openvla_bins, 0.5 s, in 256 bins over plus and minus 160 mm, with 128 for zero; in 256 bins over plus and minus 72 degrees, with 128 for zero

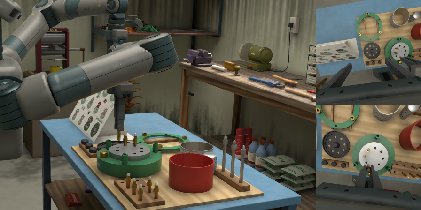R -138 77 1821, -4 98 21, 41 21 -89, 15. L -167 -135 2021, -4 97 22, 40 22 -89, 128. Base. Camera 646, 4 -97 -22

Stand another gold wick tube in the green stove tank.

126 140 133 128 128 128 15 128 128 128 128 128 128 255 128 128 128
